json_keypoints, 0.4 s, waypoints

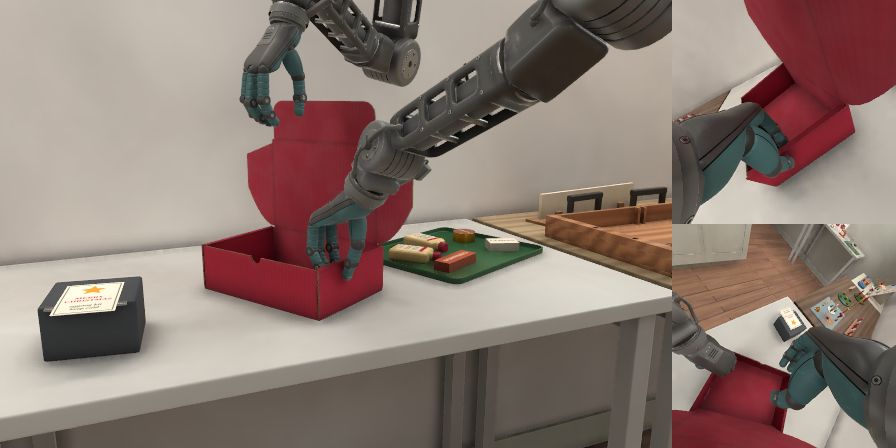R 331 -116 1104, -24 -9 -97, 91 33 -26, 39, tips 15 20 124, 21 74 125, 4 75 125, -12 75 122. L 280 -10 864, 1 0 -100, -45 89 0, 4, tips 15 -34 124, 21 -54 125, 3 -53 125, -12 -52 121. Base. Camera 625 827 1145, -36 -90 -22, -93 38 -1
{"right": {"points": [359.9, -106.0, 1220.1, 303.9, -126.4, 1111.8, 357.9, -106.6, 1096.4], "thumb": [15.2, 20.0, 123.9], "index": [21.0, 74.3, 124.9], "middle": [4.1, 74.6, 124.9], "ring": [-12.4, 75.2, 121.8]}, "left": {"points": [279.4, -10.4, 984.1, 274.9, 0.6, 864.1, 285.8, -20.8, 864.1], "thumb": [15.5, -34.5, 124.1], "index": [20.8, -53.9, 125.1], "middle": [3.3, -53.1, 125.4], "ring": [-12.3, -52.5, 121.2]}, "base": [0.0, 0.0, 0.000]}

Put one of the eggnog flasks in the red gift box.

{"right": {"points": [360.0, -106.0, 1220.1, 303.8, -126.4, 1111.8, 358.2, -106.5, 1096.4], "thumb": [14.9, 19.2, 123.9], "index": [20.9, 74.5, 125.0], "middle": [4.0, 74.9, 124.9], "ring": [-12.5, 75.0, 121.8]}, "left": {"points": [276.3, -4.9, 984.2, 272.4, 4.1, 864.2, 282.0, -13.4, 864.2], "thumb": [17.4, -58.4, 114.5], "index": [19.8, -40.8, 119.0], "middle": [4.5, -44.2, 121.4], "ring": [-11.9, -49.0, 119.6]}}
